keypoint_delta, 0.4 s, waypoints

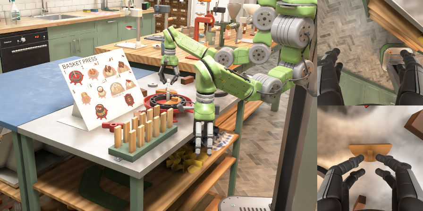R 69 559 1849, -1 100 -4, -96 0 28, 24, tips 18 -20 147, 18 20 147, -18 20 146, -18 -20 147. L 161 539 1080, 0 100 0, 4 0 100, 126, tips 18 74 147, 18 -74 147, -18 -74 147, -18 74 147. Base. Camera 630, 1 36 93, 100 -2 0

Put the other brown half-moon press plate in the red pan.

R500530500485500504513500496t500508500i500492500m500492500r500508500 L500500500 B500500500
